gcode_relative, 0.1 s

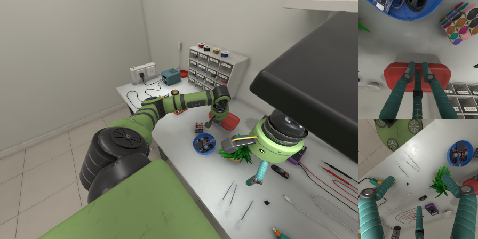R 345 55 247, 0 0 -100, 0 100 0, 102. L 554 286 81, 32 4 -95, -55 82 -15, 19. Camera 99 63 583, 42 54 -73, 79 -61 0

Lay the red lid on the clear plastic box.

T2 G91 G1 X1.7 Y0.2 Z-0.3 A0.0 B0.0 C0.0 S0.0
